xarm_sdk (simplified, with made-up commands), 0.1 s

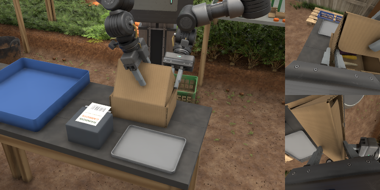R 597 21 168, -15 39 -91, -95 21 24, 67. L 566 118 119, 78 -17 -60, -21 -98 0, 15. Base. Camera 1492 130 671, -83 -11 -55, -14 99 1
right.set_servo_cartesian([596.5, 21.2, 168.2, 165.1, 19.7, -107.9])
right.set_gripper_position(519)
left.set_servo_cartesian([566.2, 118.1, 119.0, -179.6, -53.0, -12.5])
left.set_gripper_position(120)
base.move(0.0, 0.0, 0.0)

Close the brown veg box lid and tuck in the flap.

right.set_servo_cartesian([595.7, 21.0, 165.5, 164.8, 19.5, -107.9])
right.set_gripper_position(511)
left.set_servo_cartesian([565.6, 118.7, 118.9, -179.8, -53.0, -12.4])
base.move(-0.1, 0.0, 0.0)
